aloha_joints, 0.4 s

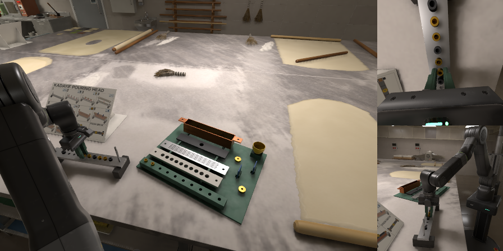R joints 11 51 68 0 61 -42, 629 -181 71, 0 0 -100, -52 86 0, 15. Torso joints 482. Base. Camera -109 -65 677, 53 -59 -61, -74 -67 0
[0.198, 0.884, 1.193, -0.001, 1.063, -0.739, 0.13, 0.482, 0.000, 0.000, 0.000]

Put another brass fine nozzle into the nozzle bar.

[0.197, 0.880, 1.191, -0.001, 1.070, -0.738, 0.25, 0.482, 0.000, 0.000, 0.000]
